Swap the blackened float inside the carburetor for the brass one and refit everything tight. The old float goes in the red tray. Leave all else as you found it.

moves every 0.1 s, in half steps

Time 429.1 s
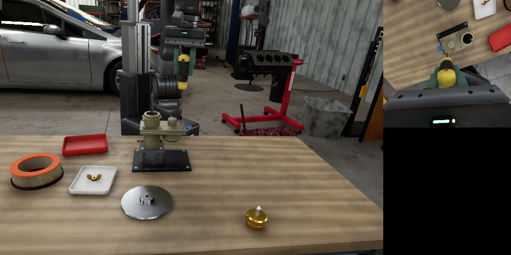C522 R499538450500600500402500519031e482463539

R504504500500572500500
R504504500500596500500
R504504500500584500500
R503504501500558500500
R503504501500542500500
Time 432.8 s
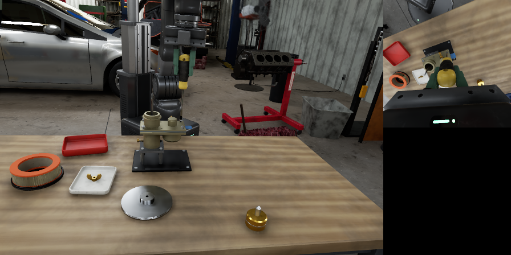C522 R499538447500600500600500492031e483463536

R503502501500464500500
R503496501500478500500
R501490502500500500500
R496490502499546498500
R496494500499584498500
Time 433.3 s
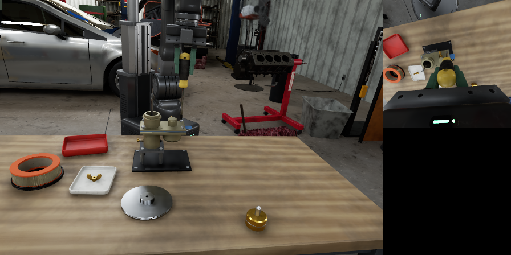C522 R499537447500600500600500494031e483463537

R496498502500578500500
R499500503501554502500
R499500503500540500500
R499498503500538500500
R499498503500538500500
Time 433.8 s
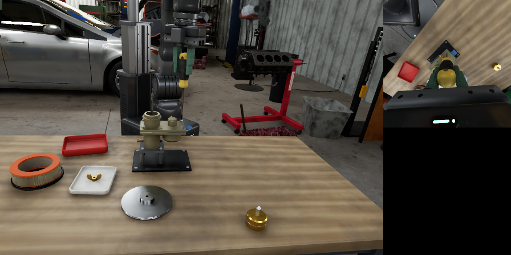C522 R498537447500600500585500447031e483463537

R499498503500544500500
R497500504500570500500
R495500504500598500500
R498500505500610500500
R499498507500614500500
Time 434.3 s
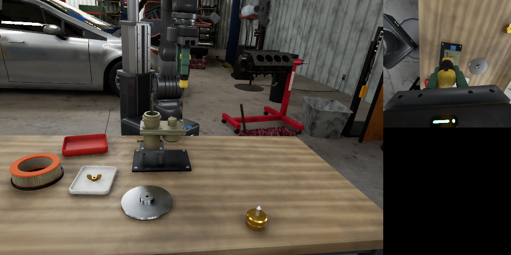C522 R497537448500600500525500403031e483463538

R502498508501616502500
R501500506501610502500
R502500504500582500500
R502498504499554498500
R502498504500542500500
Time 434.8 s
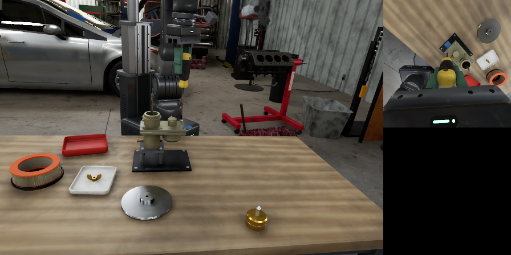C522 R498537449500600500444500417031e482463539

R502498504500538500500
R502500504500538500500
R502500504500544500500
R502498504500570500500
R504498503500598500500
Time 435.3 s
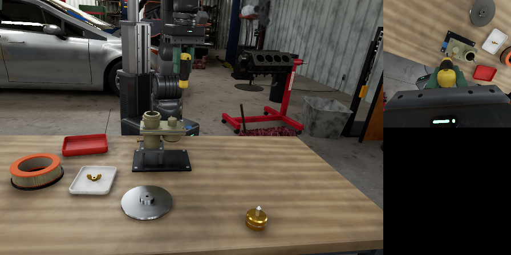C522 R498537449500600500418500443031e482463539

R505498502500612500500
R507500501500614500500
R507498501500614500500
R504498500500614500500
R504498498500616500500
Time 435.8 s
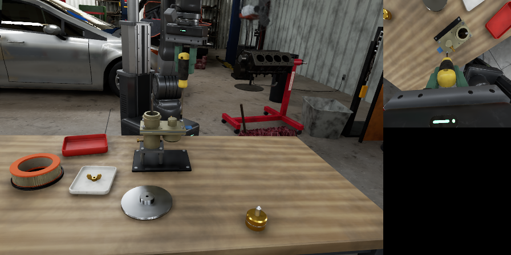C522 R499536449500600500414500551031e482463539

R504500498500610500500
R504500498498582501500
R502500499498554501500
R503498501500542500500
R502498499500538500500
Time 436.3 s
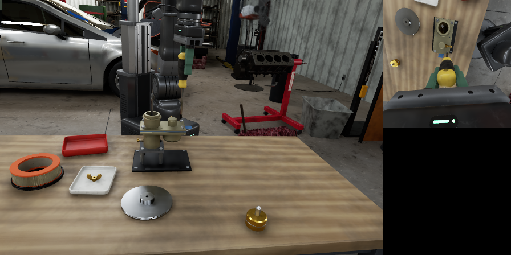C522 R500536449500600500467500595031e483463538

R502500499500538500500
R500502500500536500500
R500506500500522500500
R501510502
R501508502
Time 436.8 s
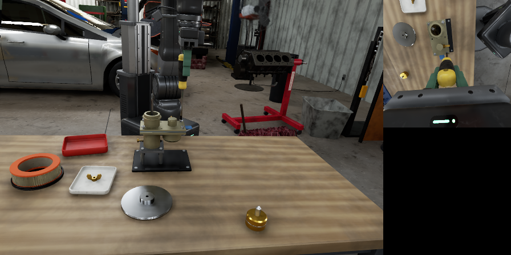C522 R500538448500600500491500600031e483463538

hold
R501504502500500500500
hold
R501504502500492500500
R499504503500452500500
R498504505500408500500
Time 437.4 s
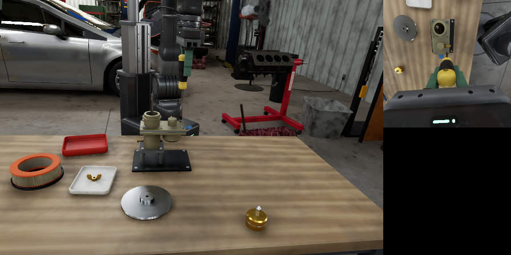C522 R500538449500600500468500595031e483463538

R496504506500388500500
R495504504500384500500
R495504504500382500500
R496504502500382500500
R496504502500382500500
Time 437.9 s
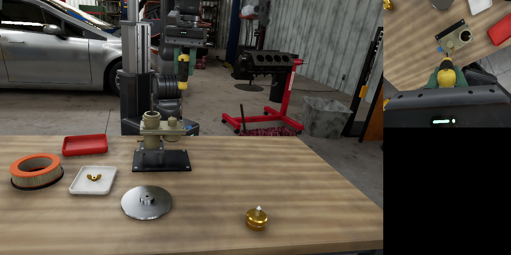C522 R499538450500600500402500518031e482463539

R496504500500384500500
R496504500500384500500
R495504498500382500500
R496504497500382500500
R498504496500384500500
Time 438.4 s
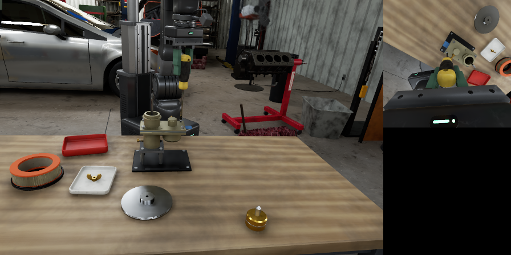C522 R498538449500600500437500423031e482463539

R498504496500384500500
R500504496500382500500
R500504496500382500500
R502504495500382500500
R502504495500382500500
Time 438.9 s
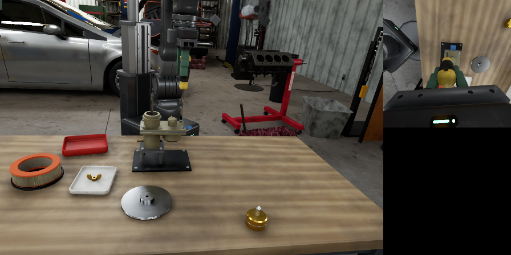C522 R498538448500600500538500407031e483463538

R505504496500382500500
R505504497500384500500
R506504499500384500500
R506504499500382500500
R504502500500390500500
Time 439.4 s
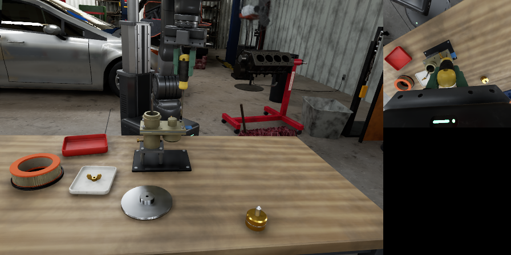C522 R499538447499600500599501488031e483463537

R503496501502430499500
R501484502
R500456500
R501434497
R503448479500502500500
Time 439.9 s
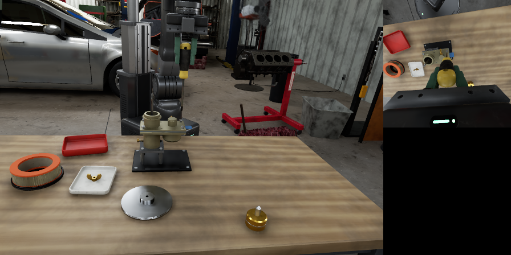C522 R499530446500600500600500509031e483463537

R506476457
R508496441500504500500
R508508441
R504536463
R502560486498502501500
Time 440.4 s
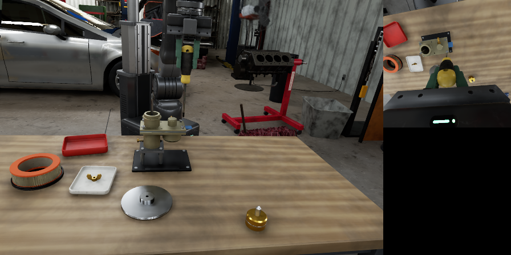C522 R501530434500600501600500506031e487465525

R500544500
hold
hold
hold
R501500502
hold
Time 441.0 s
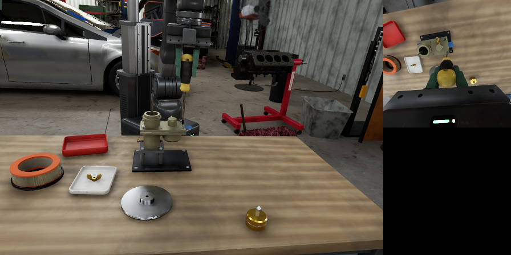C522 R501536433499600500600501505031e487465524

hold
R500502504
R500508504499502498500
R501512502
R499510503500526500500
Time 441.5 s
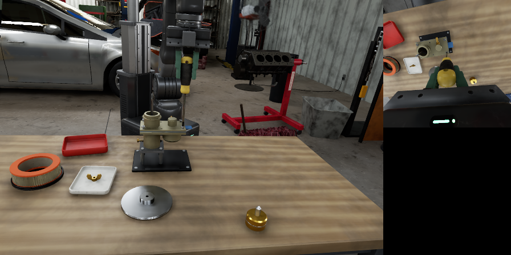C522 R501538434500600500600500504031e487465524

R498506501500568500500
R495504503500600500500
R495504503500612500500
R495504504500614500500
R496504506500614500500
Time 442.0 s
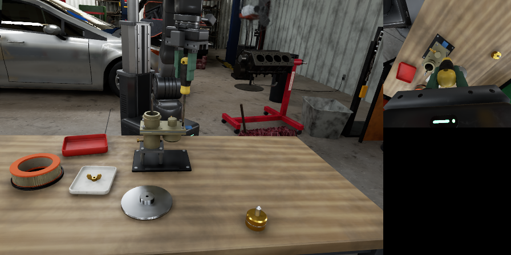C522 R499538434500600500569500428031e487465524

R497504508500614500500
R499504507500614500500
R499504507500614500500
R502504508500614500500
R503504507500614500500
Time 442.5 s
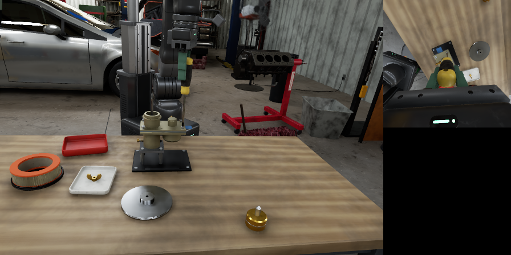C522 R499538435500600500472500404031e486465526

R503504507500614500500
R504504505502614499500
R504504505502614499500
R506504504500614500500
R506504504500614500500
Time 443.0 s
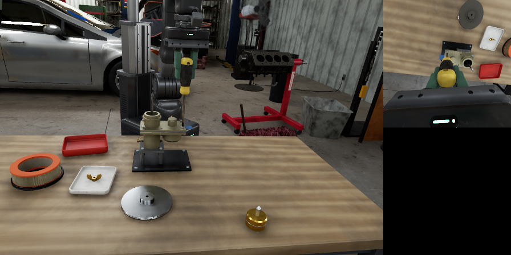C522 R500538437500600499403500477031e486465527

R505504502500614500500
R507504501502614499500
R506504499502614499500
R506504499502614499500
R504504500500588500500
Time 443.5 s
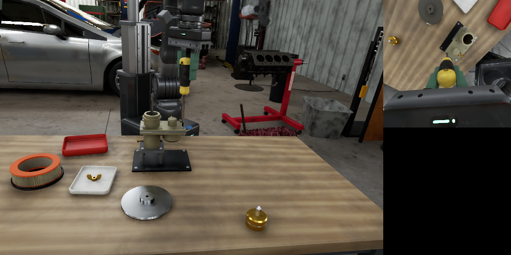C522 R501538436500600500424500565031e487465527

R503504501500544500500
hold
hold
R500504504503454501500
R498504505503408501500
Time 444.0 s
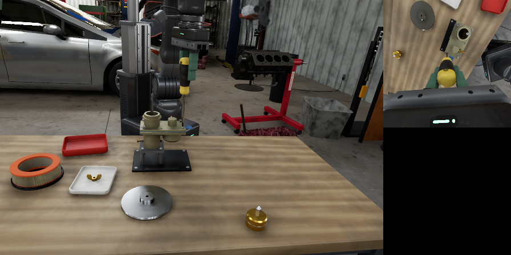C522 R502538436500600499436500577031e487465527

R496504506502388499500
R494504505502386499500
R495504503500386500500
R495504503501386502500
R496504500501384502500
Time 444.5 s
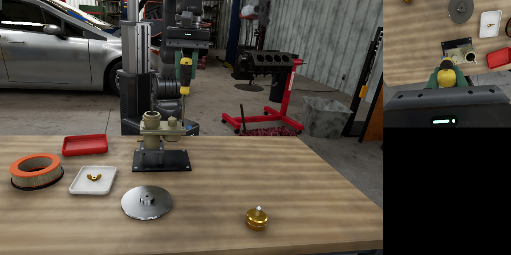C522 R500538437500600499401500485031e486465527

R495504498501384502500
R495504498502386499500
R496504497500386500500
R498504496500386500500
R500504496501386502500
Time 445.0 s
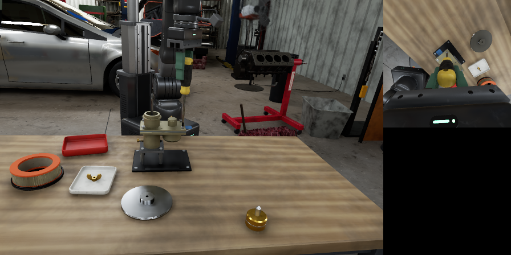C522 R499538436500600500464500407031e486465526

R500504496500386500500
R502504495500384500500
R503504496500384500500
R505504497500386500500
R505504497500386500500
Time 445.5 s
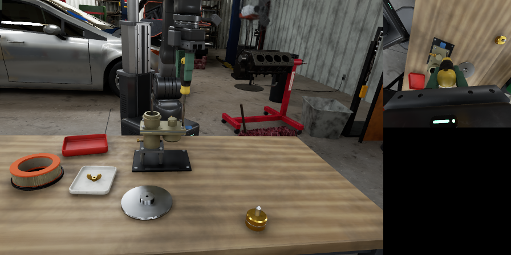C522 R499538434500600500563500422031e487465525

R506504499500384500500
R506504499500384500500
R507502501500394500500
R505496502500432500500
R503490501500482500500
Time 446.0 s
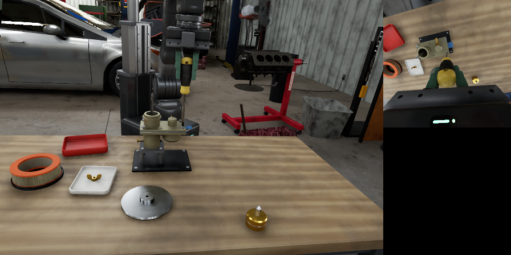C522 R501538433499600500600501503031e487465524

R498490501499542498500
R495496503500590500500
R494498505500610500500
R494498505500614500500
R494498507500614500500
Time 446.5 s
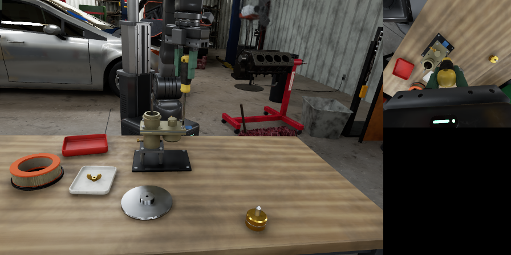C522 R500537434500600500575500434031e487465525

R497500508500614500500
R499498507500616500500
R499498507500616500500
R500498509500614500500
R502500508500614500500
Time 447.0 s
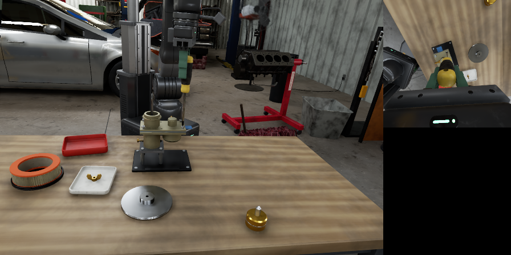C522 R499537435500600500479500402031e486465526

R503498507500616500500
R503498507500616500500
R503498507500616500500
R504500505500614500500
R506500504500614500500
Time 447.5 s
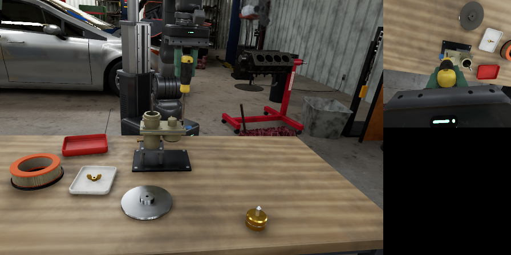C522 R500537437500600500404500472031e486465527

R508498503500616500500
R507498501499616498500
R506498499499616498500
R504498500500614500500
R505498497500614500500
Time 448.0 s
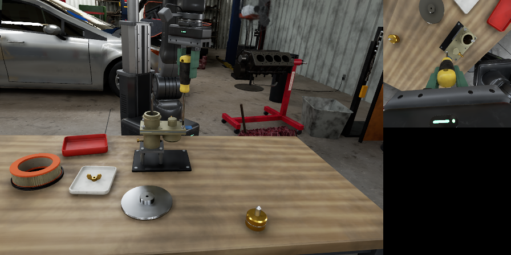C522 R502536436500600500429500571031e487465527

R505500496500616500500
R503500496500608500500
R502506499500568500500
R500512500
hold
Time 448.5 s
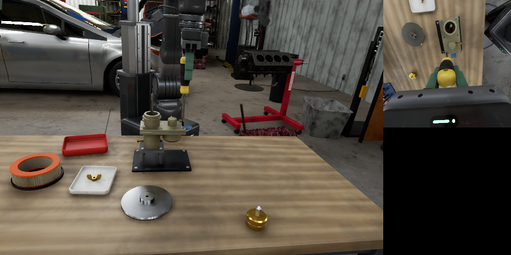C522 R502538435500600500495500600031e487465525

R501504502500500500500
hold
hold
R500504504500452500500
R499504507500404500500
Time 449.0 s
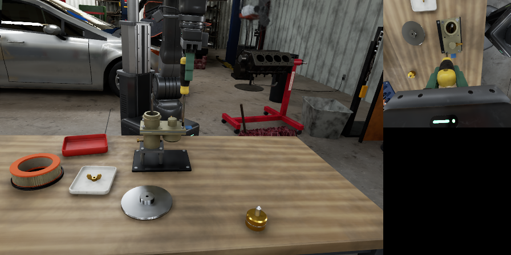C522 R502538435500600500482500598031e487465526

R497504508500384500500
R496504506502382499500
R494504505502382499500
R494504505500382500500
R495504503500382500500
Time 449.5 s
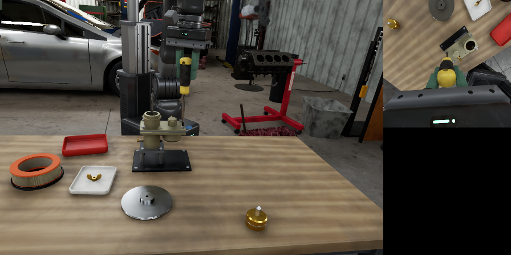C522 R501538437500600500409500542031e486465527

R494504501500382500500
R495504498500382500500
R495504498500384500500
R496504497501384502500
R496504497500382500500
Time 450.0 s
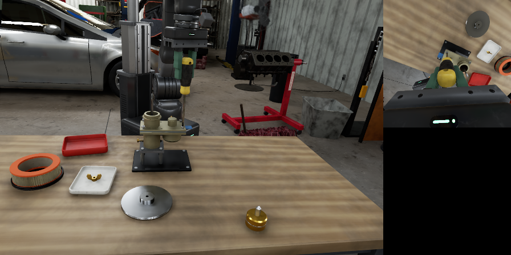C522 R499538436500600500426500432031e486465527

R496504497500382500500
R498504496500382500500
R500504496500382500500
R502504495500382500500
R505504496500382500500
